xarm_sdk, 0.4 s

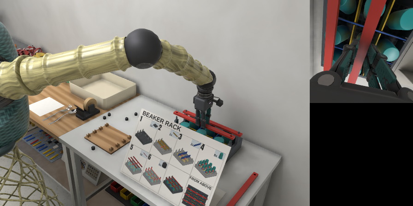R 849 -455 152, 7 2 -100, -97 -24 -8, 22. Camera -37 -1252 926, 52 69 -50, 81 -59 2
arm.set_servo_cartesian([849.3, -455.1, 152.3, -175.6, 0.0, -76.2])
arm.set_gripper_position(164)

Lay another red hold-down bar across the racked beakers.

arm.set_servo_cartesian([848.9, -454.5, 142.0, -175.6, 0.0, -76.2])
arm.set_gripper_position(0)
